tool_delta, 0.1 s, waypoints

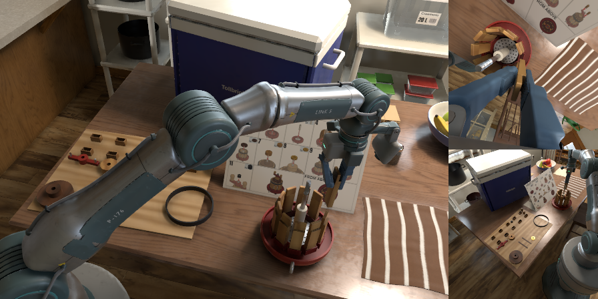R 304 705 663, -1 100 0, 100 1 8, 13. Base. Camera 1706, 2 67 74, 100 -2 0

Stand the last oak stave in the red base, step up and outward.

R500501570499500495487 B500500500
